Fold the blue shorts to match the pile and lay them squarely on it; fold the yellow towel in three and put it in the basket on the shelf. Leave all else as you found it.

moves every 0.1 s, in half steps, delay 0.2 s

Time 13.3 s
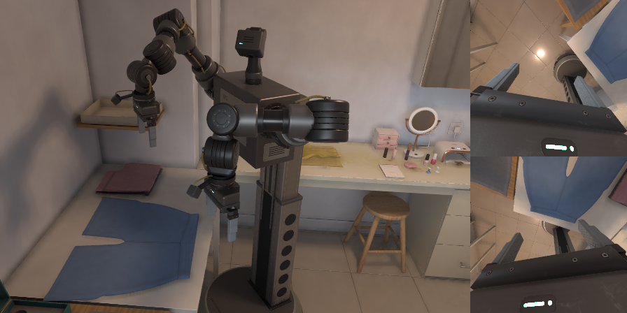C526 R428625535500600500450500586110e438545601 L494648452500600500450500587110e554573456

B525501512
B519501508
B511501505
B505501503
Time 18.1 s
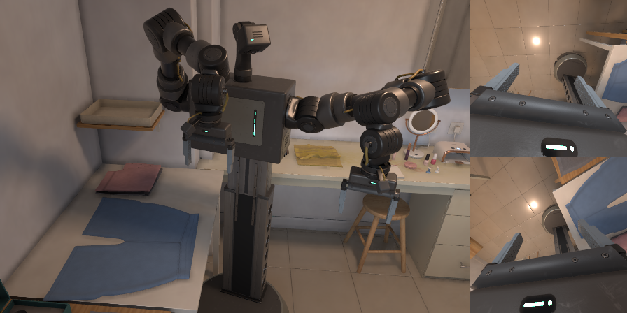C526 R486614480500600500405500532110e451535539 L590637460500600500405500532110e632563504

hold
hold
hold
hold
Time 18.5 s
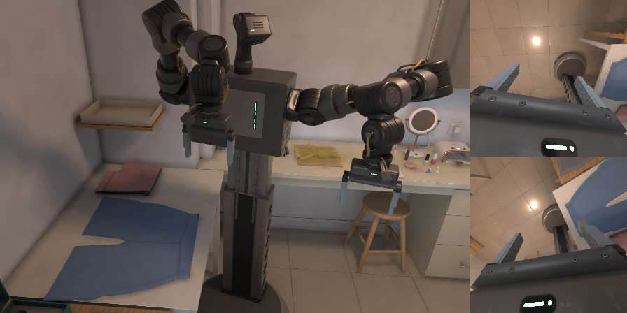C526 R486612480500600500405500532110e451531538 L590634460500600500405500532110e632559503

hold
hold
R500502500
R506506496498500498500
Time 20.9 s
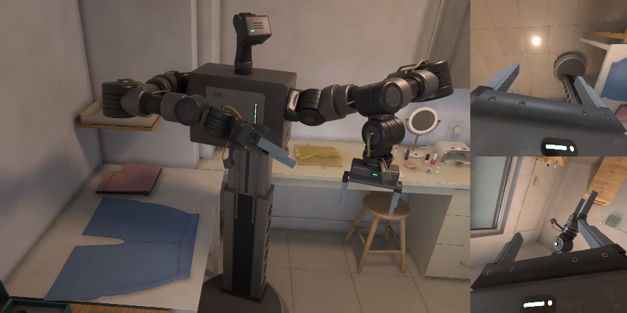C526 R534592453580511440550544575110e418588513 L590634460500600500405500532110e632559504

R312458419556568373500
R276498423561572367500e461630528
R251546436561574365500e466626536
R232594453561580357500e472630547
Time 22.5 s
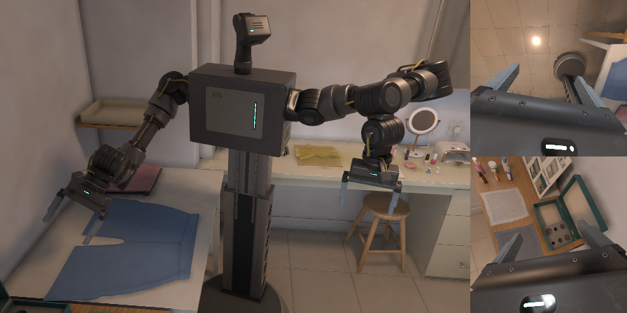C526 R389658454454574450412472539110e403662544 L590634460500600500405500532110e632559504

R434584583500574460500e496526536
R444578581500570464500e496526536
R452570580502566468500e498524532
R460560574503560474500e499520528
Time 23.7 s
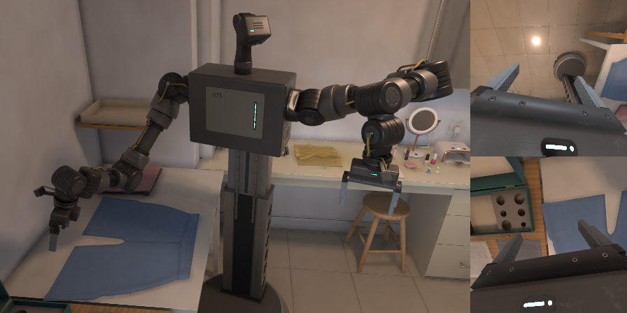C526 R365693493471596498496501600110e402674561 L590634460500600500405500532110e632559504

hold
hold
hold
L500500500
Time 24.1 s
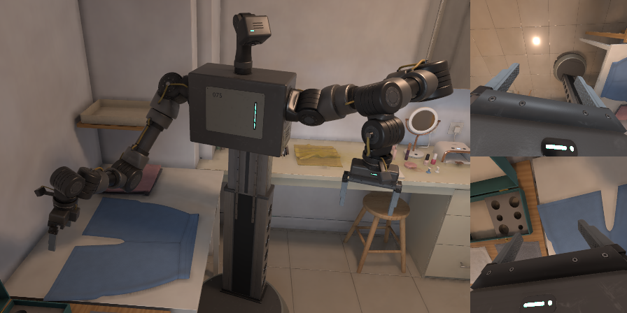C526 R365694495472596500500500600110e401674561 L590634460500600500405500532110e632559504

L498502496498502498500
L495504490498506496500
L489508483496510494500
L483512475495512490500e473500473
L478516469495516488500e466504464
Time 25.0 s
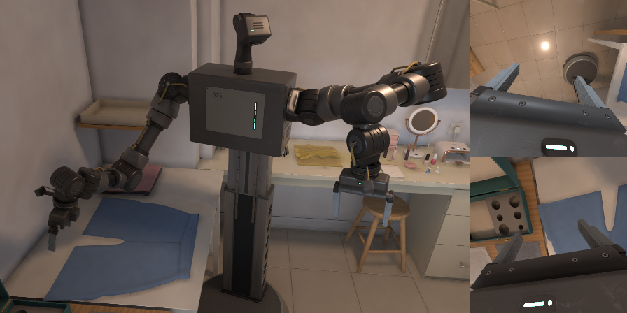C526 R365693495472596500500500600110e402674561 L584639451511599494413513548110e622559493

L428554460493534488500e429532440
L414566464493538490500e423542438
L401578471494542492500e417554440
L389586480496544494500e411566442
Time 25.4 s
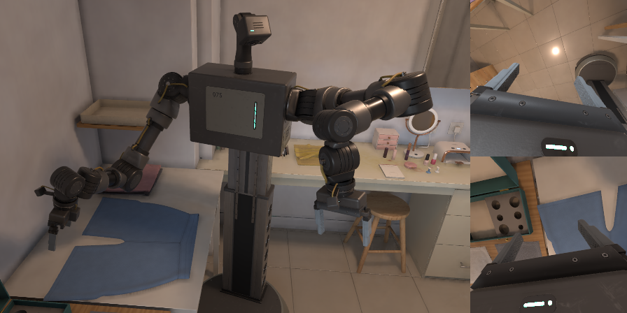C526 R365694495472596500500500600110e402674561 L569650443518597485428523566110e607565481

L376598496496544496500e411582446
L365608511498544500500e406596451
L360614529500544504500e408606461
L355618547502544508500e407618471
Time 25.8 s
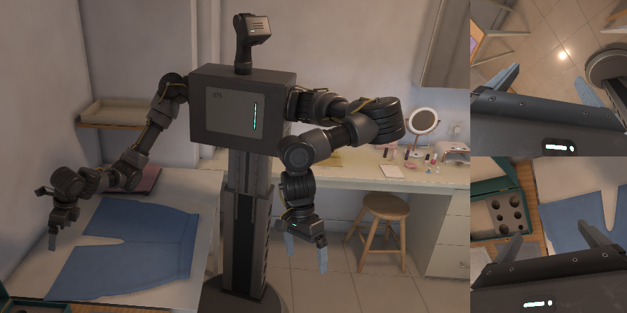C526 R365694495472596500500500600110e401674561 L545670442516596478452527584110e588581470

Re500496500 L353618567503542510500e411626484
L352616585505538514500e414628496
L355610601505534518500e419632510
L362600613507530520500e427630522
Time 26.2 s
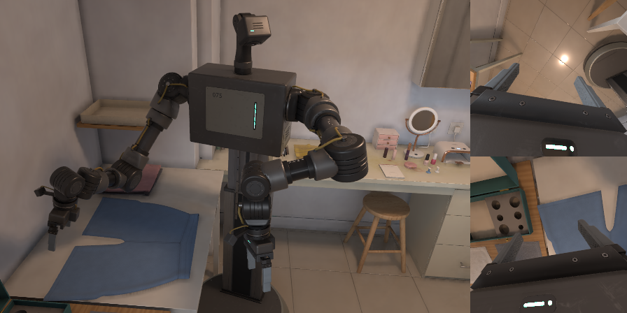C526 R365694494472596500500500600110e401674561 L515694454503597478477522595110e569606466

L370588622509526520500e430628535
L382574624509520520500e438622543
L390564627511516521500e443616551
L402550623511514519500e449604558
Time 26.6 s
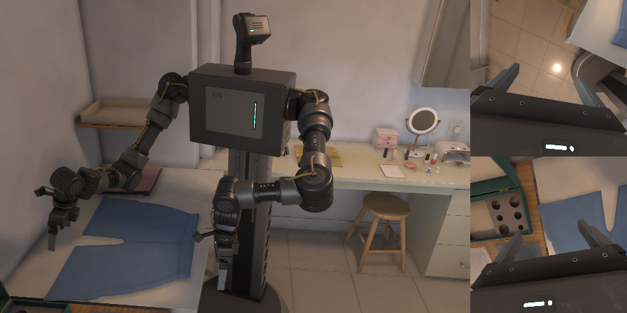C526 R364694495472596500500500600110e401674561 L489712478487598485492515599110e554631472

L412538616509510518500e457592560
L425530608509506516500e463582560
L437522593509504514500e469570555
L446516581509504512500e473558551
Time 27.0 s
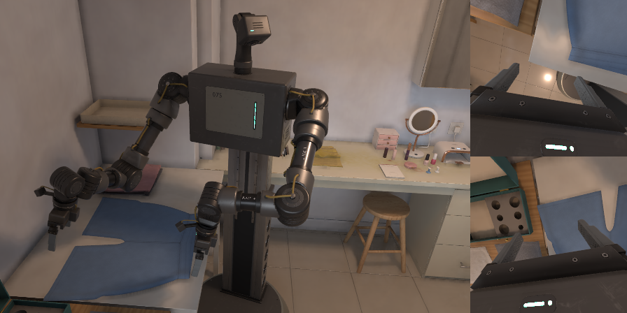C526 R364694495472596500500500600110e401673561 L470721501474596493498507600110e544651484

L456510570507502510500e480548545
L467504554506500508500e484536539
L476504541504500506500e489526529
L485502525e493516518
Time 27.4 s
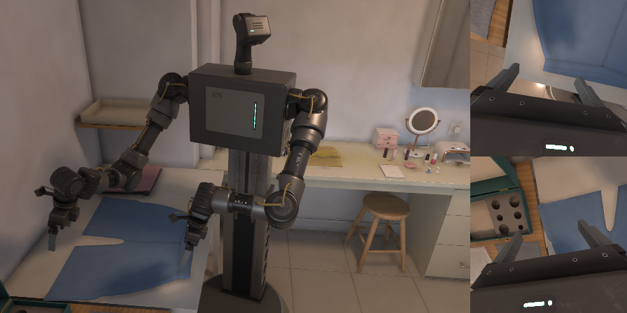C526 R364694495472596500500500600110e401674561 L461723516467595499500501600110e540661493

L493500512502500502500
hold
hold
hold
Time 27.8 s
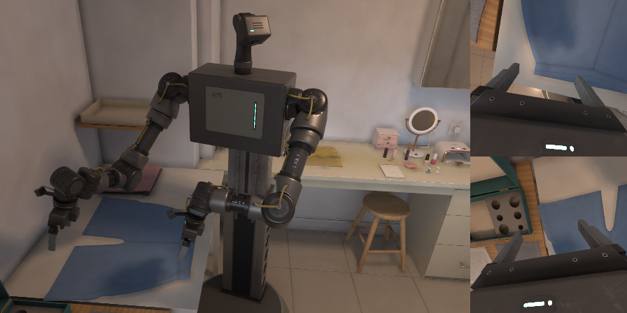C526 R364694495472596500500500600110e401674561 L458723519466594500500500600110e539663496

hold
R498512500500500500460 L500506500500500500460
R494524500500500500460 L500512500500500500460e500496496
R492536498500500500460 L500518500500500500460
R492542496500500500463 L500518498
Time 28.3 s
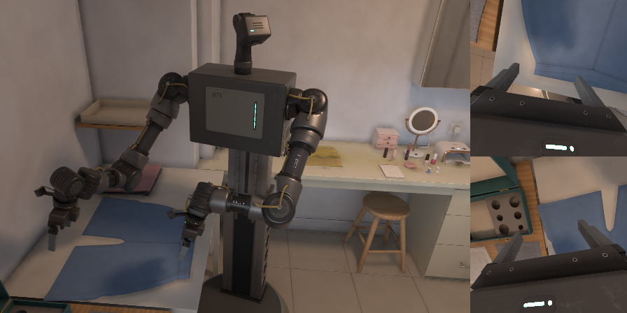C526 R364695495472596500500500600099e402674562 L458724519466594500500500600110e539663496

R492550498 L500524500500500500460
R490556498 L500526500
R488562497 L500528500
R486566495 L500530500
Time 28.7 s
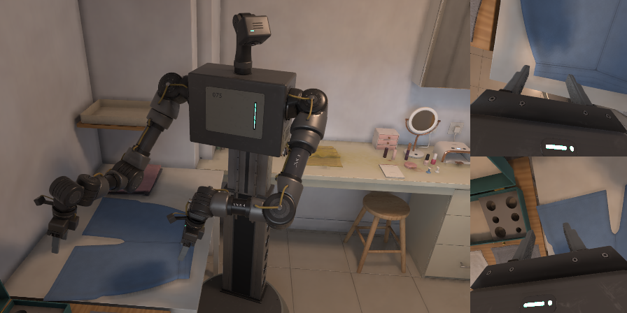C526 R362704494472596500500499600055e403676563 L458729519466594500500500600059e540664496

R486568495 L500532498
R486570497 L500534498
R488572497 L500534498
R488572497 L500532500
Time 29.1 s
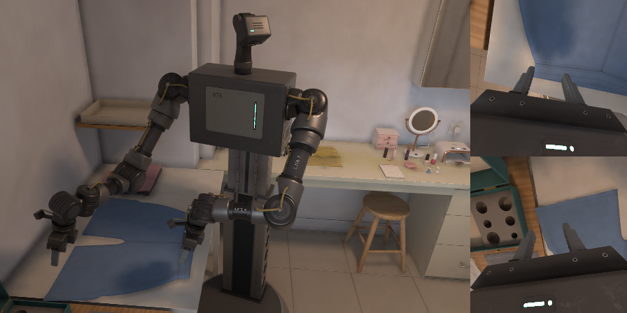C526 R359718493472596501500499600055e405677563 L458735519466594500500500600055e541666498

R488570497498500500500 L500532500
R488568499 L500532498
R490564502 L500530498
R492558502 L500526498
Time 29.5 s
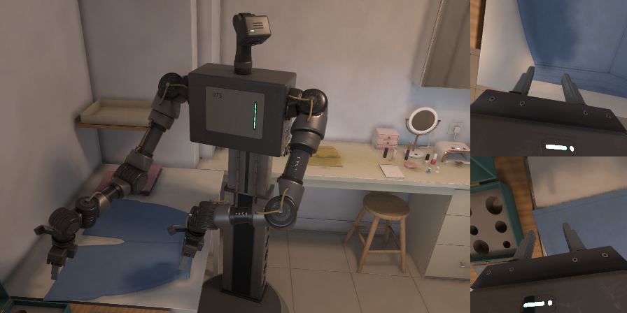C526 R357733493473596500500500600055e407677562 L458742519466594500500500600055e542669500

R492552500 L500524500
R492546500e493490488 L500522500
R494538500 L498516500
R496530502 L498512500
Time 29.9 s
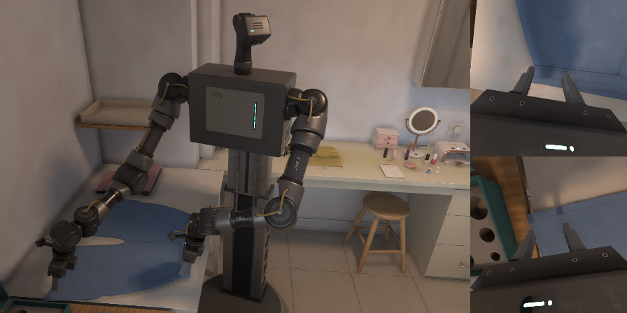C526 R355745493473596500500500600055e407675559 L458747518466594500500500600055e542670502

R498518500 L500508500
hold
hold
hold
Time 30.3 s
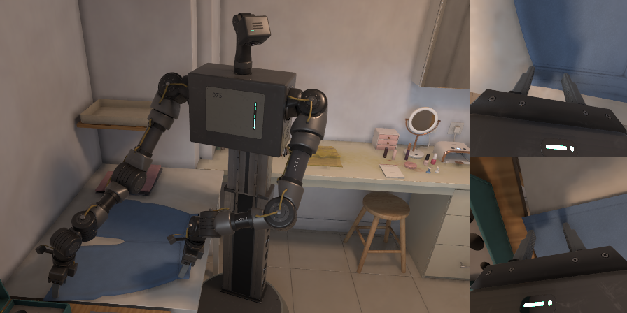C526 R354750493473596500500500600055e406674557 L458750518466594500500500600055e542671502

hold
R500500500
R500502500 L498502500
R500504500 L498504500
R500506500 L498504502
R498506500 L500504502
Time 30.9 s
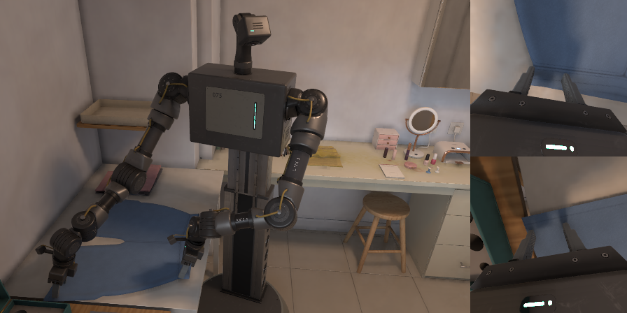C526 R354750493473596500500500600055e406674557 L457750518466594500500500600055e542671502

R498504500 L498504500
R498504500 L498504500
R498506500 L498504500
L498504502
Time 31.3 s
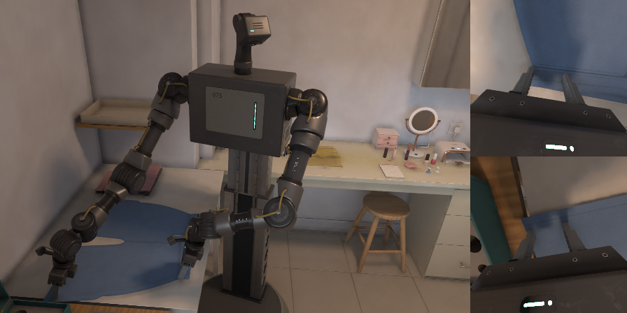C526 R354751493473596500500500600055e406673556 L457751518466594500499500600055e542671503

L498506500
L498506500
R498506500
hold
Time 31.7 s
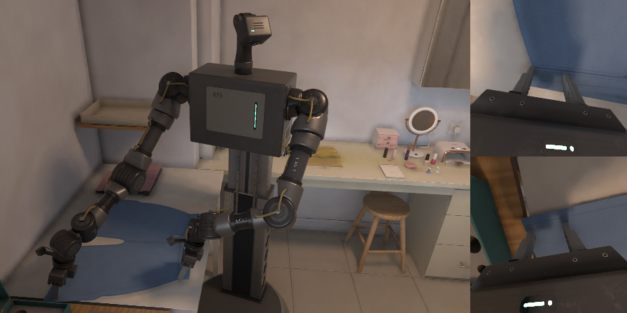C526 R354752493473596500500500600055e406673556 L457751518465594500500500600055e541671503

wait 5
R498506500500500500497 L498506500500500500497
hold
R498506500500500500497 L498504500
L500504500500500498497
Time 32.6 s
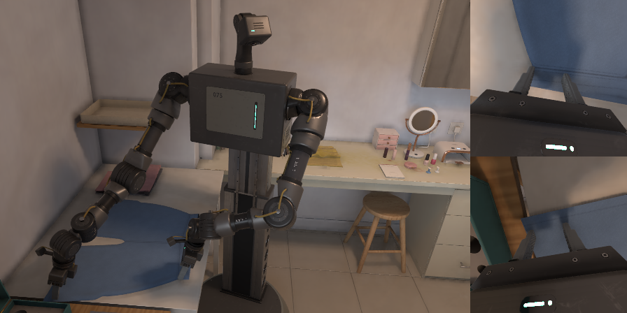C526 R354752493473596500500500600052e406673555 L457751518465594500500500600055e541671503

R498506500500500500497
L498506498498500500497
R500506500500500500497
L500504498500498500497
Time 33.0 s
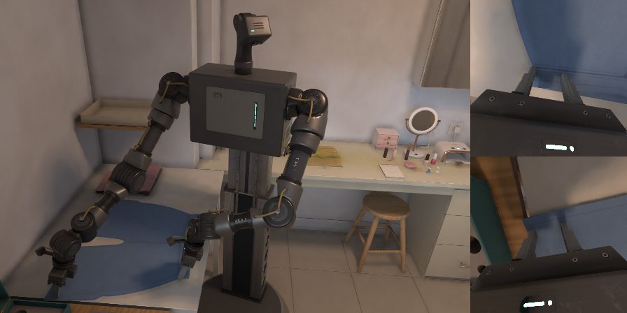C526 R354752493473596500500500600048e406673555 L457751519466594501500499600047e541671503

R498506500500500500497
L500506498500500498497
R498506500500500500497
L500506496498500500497
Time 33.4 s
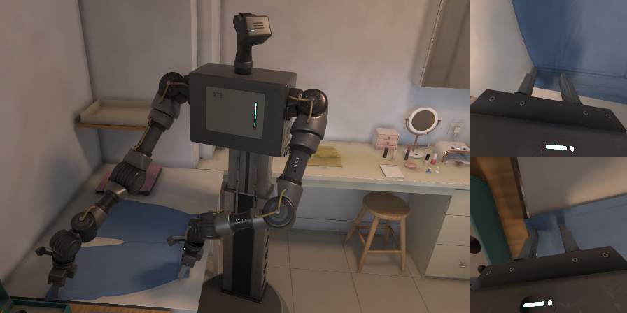C526 R354752493473596500500500600042e406673555 L457751519465594500499499600042e541671503

R500506500500500500497
L502506496498500500497
R500506500500500500497
L502506498500500498497
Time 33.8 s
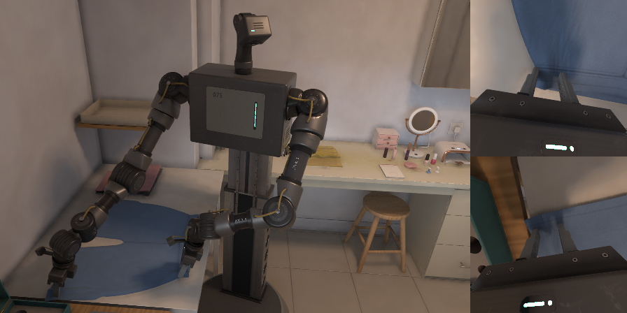C526 R354752493472596500500500600037e406673556 L457751519465594500500500600036e541671503

R498508500500500500497
R498506500 L500506496498500498497
R500506500500500500497
L500506496500498500497
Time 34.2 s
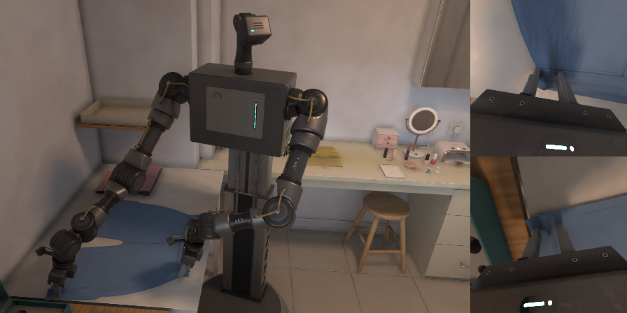C526 R354752493472596500500500600032e406673556 L457751519465594501500499600031e541671503

R498506500500500500497 L502506498500498500500
L502506498500500500497
R498506500500498500497
L502508496498500498497
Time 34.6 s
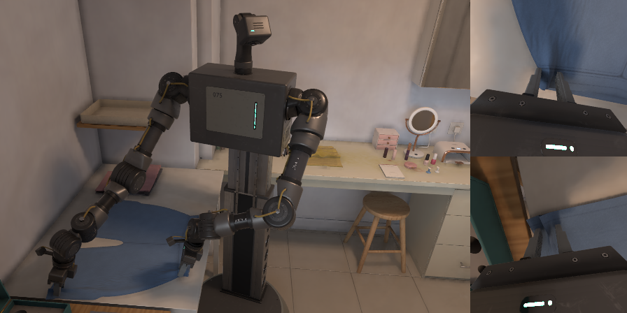C526 R354752493472596500500500600027e406673556 L457751519465594500499500600026e541671503

R500506500500500500497
L502506496498500498497
R498506500500500500497
L502508496500500500497
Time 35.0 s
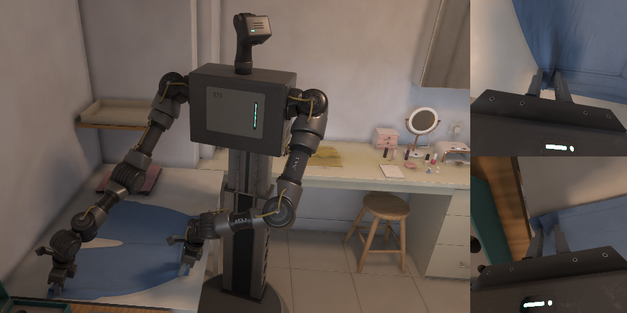C526 R354752493473596499500500600022e406673556 L456751519465594500500500600021e541671503

R498506500500500500497
L502506498500498498497
R500506498500500500497
L502508498498500498497
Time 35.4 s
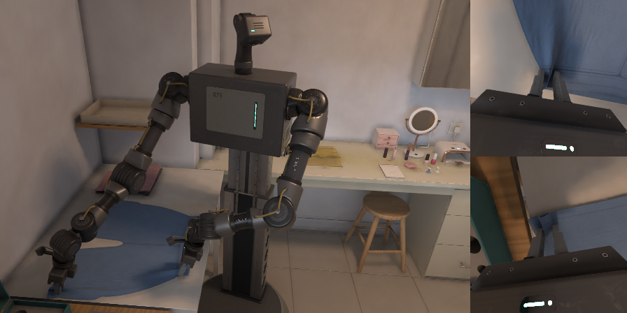C526 R354752493473596500500500600018e406673556 L456751519465594500500500600016e541671503

R500506498500500500497
L502508496500500500497
R498506498500500500497
L502506496500500498497
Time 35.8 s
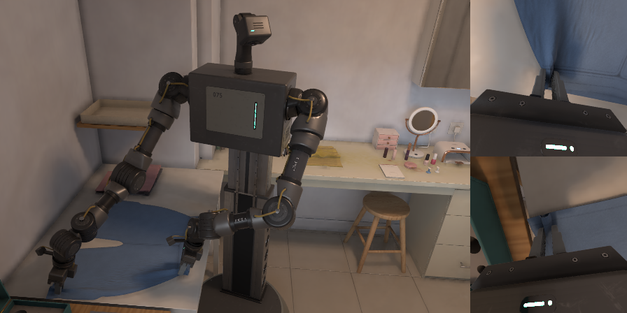C526 R354752493473596500500500600013e406673556 L456751519465594500500500600012e541671504

hold
L502508498
hold
R500506498
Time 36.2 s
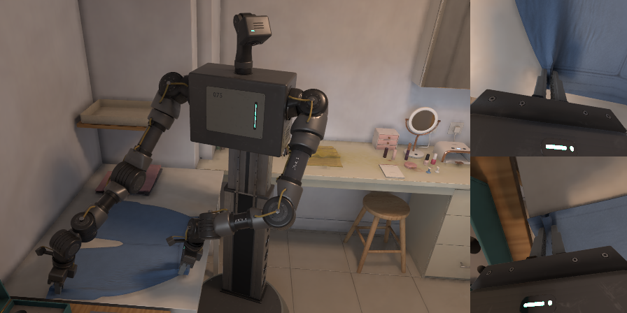C526 R354752493473596500500500600012e406673556 L456751519465594500500500600009e541671503

R500506498500500500497
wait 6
L502506498
hold
L502508498
hold
R500504498
R498506498
L502506498
hold
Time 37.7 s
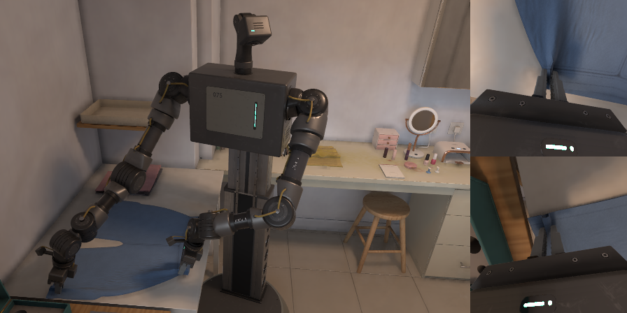C526 R354752493473596500500500600010e406673556 L456751519465594500500500600009e541671503

hold
R498506500500498500495 L502506498500500500495
R498506500500498500495 L502506498500500500495
hold
R498504500
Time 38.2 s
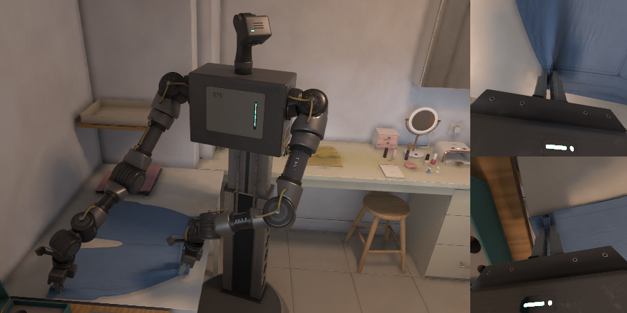C526 R354752493473596500499500600004e406673556 L456751518465594500500500600006e541671503

R498500500 L502504498
R498492500498502502500 L502500498498500498500
R498480500496502502490 L502496500
R500470502496500502500 L502488502498500500500
R500460504496500502500 L502482502496500502500
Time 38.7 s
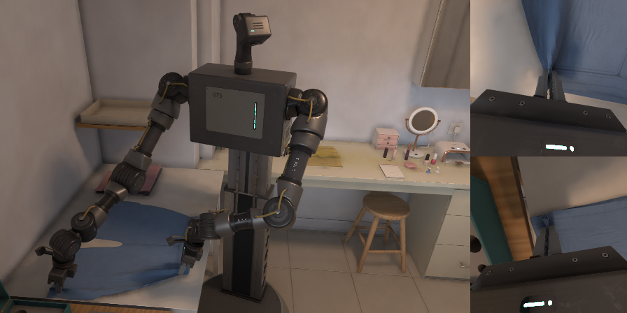C526 R354750493473596499500501600004e406675558 L456751518465594500500500600006e541671503

R500450508494500504500 L502478502496500502500
R497442512494502504500 L502474504496500502500
R499438516494502504500 L502470506494500502500
R499432522492502504500 L502466510494500502500
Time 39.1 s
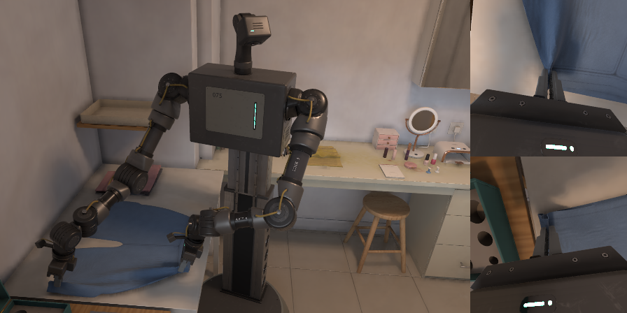C526 R354742494471596496500504600004e407678564 L457747519464593498500503600006e542671502

R499428530492502504500 L501466512494502502500
R498424540492502504500 L501464516494502502500
R498422548490502503500 L501464520492500502500
R499424556490502503500 L501464526492500504500
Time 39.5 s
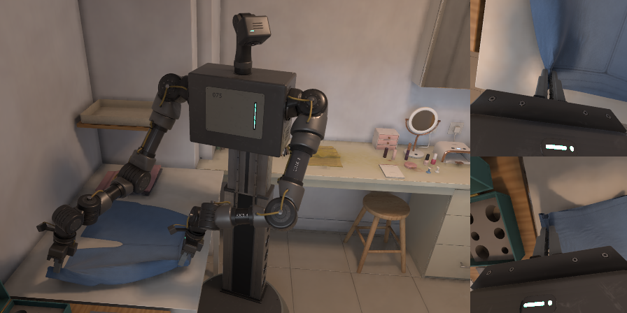C526 R354728499469595491501509600004e408682573 L457740521463593494501507600006e543670502

R499426562490502503500 L501464530492502504500e490500505
R501432570492502504500 L502466532492502504500e486500507
R500436576492502504500 L500468532492500502500
R500444580492502506500 L500470536494500502500
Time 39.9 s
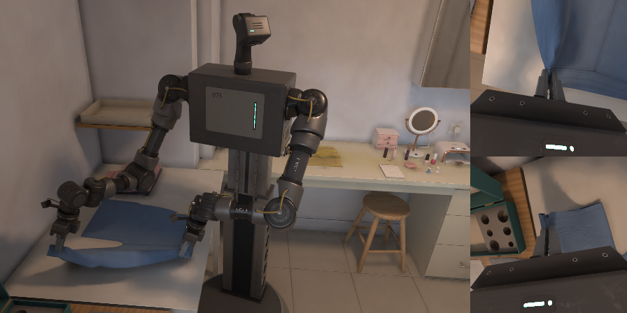C526 R354713510467593485501516599004e411687583 L457733526460591489501512599006e541671503

R498450582490502505500 L500472538494500502500
R500458584490502503500 L502476538494502502500
R500464582492502504500e547516524 L502480538492502502500
R500470578494502504500e545514520 L502484536494500502500
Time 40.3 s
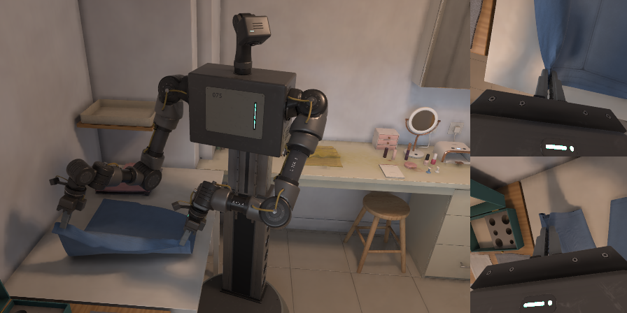C526 R354703526465591479502523597004e417691591 L457727534459590485501517599006e537673508

R500476574494502504500 L500486534494500502500e474508531
R499482568494502504500 L498488532496500502500e460484506
R499488560496502504500 L499490528496500502500e443458481
R500492550496502504500 L501494524496500502500e437444473
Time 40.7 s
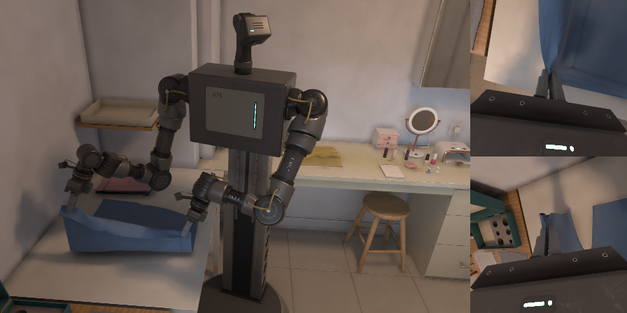C526 R354697542463589474502528596004e427693594 L457724541457588482502521598006e532673512

R500494542496502502500 L503496518e443444477
R498496532 L503498512498500498500e457458488
R499498522498500502500 L502498508498500498500e468472494
R499498512 Le482486499
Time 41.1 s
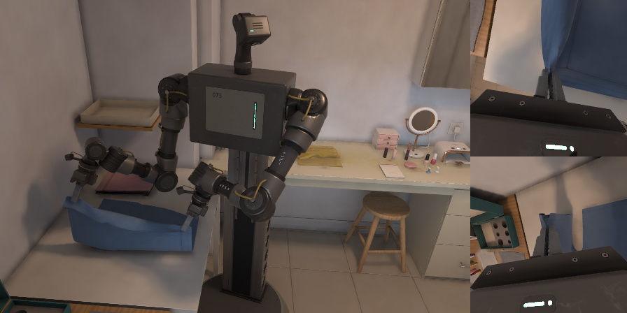C526 R354696551461588472502531595004e432694594 L457722545456587480502524597006e521663508

hold
L502500500
hold
hold
